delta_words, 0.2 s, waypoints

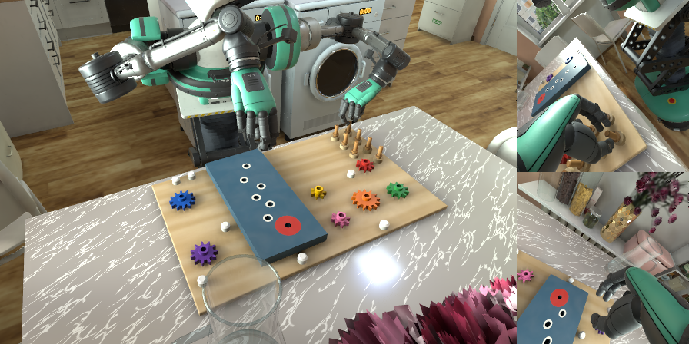R 5 411 591, 0 100 0, 32 0 -95, 28, tips 15 26 124, 24 68 125, 6 68 125, -10 41 66, -21 39 60. L 294 603 971, 0 100 1, 93 0 36, 18, tips 15 -30 124, 23 -63 126, 6 -63 125, -10 -40 67, -21 -39 60. Base. Camera 1447, 0 65 76, 100 0 0

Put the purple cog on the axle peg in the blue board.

R left 60 down 60 near 40 ccw 10 close 1t500500500i500500500m500500500r500499500l500501500 L down 10 tipaway 0 close 11t500495500i500507500m500505500r500500499l501500500 B500501500
